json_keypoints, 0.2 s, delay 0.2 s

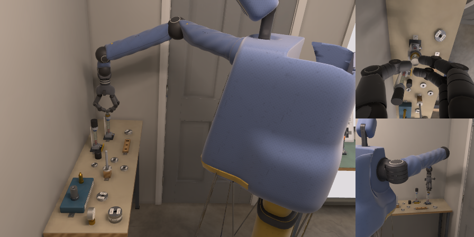R 947 -157 186, -1 0 -100, -83 -56 1, 7, tips 0 -17 159, 15 17 161, -15 7 158. Base. Camera -164 943 913, 44 -78 -44, -86 -51 6
{"arm": {"points": [947.9, -156.7, 306.0, 958.1, -149.8, 185.8, 936.0, -164.7, 186.1], "thumb": [0.0, -17.5, 158.8], "index": [15.2, 16.8, 160.8], "middle": [-15.2, 6.6, 158.2]}, "base": [0.0, 0.0, 0.000]}

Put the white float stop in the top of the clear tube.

{"arm": {"points": [947.3, -157.0, 303.5, 956.3, -151.0, 183.4, 936.9, -164.2, 183.6], "thumb": [0.0, -16.5, 157.8], "index": [15.2, 14.8, 159.8], "middle": [-15.2, 6.4, 158.0]}, "base": [0.1, -0.1, 0.000]}
